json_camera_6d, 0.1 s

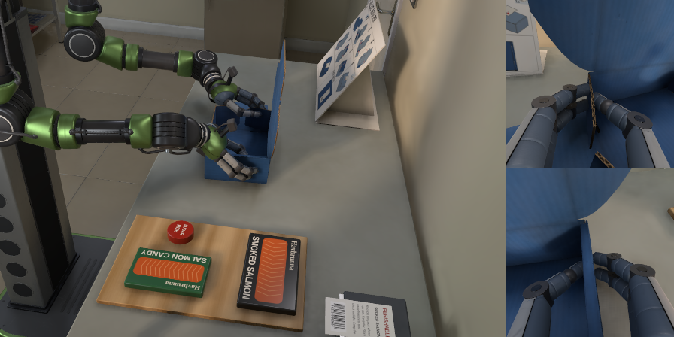R -6 1 1219, 77 56 32, -9 59 -80, 5, tips 0 -11 143, 12 11 145, -12 12 145. L 17 -158 1405, 85 50 -14, -42 51 -75, 0, tips 0 8 144, 12 -7 146, -12 -6 146. Base. Camera 757, 7 -81 -59
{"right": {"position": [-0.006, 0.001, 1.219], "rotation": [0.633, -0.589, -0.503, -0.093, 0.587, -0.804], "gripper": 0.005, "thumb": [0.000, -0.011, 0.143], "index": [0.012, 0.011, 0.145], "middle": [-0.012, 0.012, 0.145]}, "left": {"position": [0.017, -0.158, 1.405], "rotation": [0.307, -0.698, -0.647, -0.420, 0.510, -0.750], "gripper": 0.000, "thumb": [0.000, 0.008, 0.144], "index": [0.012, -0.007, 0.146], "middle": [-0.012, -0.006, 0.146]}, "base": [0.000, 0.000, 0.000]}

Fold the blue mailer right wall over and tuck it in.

{"right": {"position": [-0.007, 0.016, 1.231], "rotation": [0.623, -0.599, -0.504, -0.090, 0.585, -0.806], "gripper": 0.000, "thumb": [0.000, -0.004, 0.141], "index": [0.012, 0.006, 0.144], "middle": [-0.012, 0.007, 0.144]}, "left": {"position": [0.015, -0.152, 1.407], "rotation": [0.286, -0.702, -0.652, -0.424, 0.517, -0.743], "gripper": 0.000, "thumb": [0.000, -0.018, 0.129], "index": [0.012, 0.017, 0.133], "middle": [-0.012, 0.014, 0.136]}, "base": [0.000, 0.000, 0.000]}
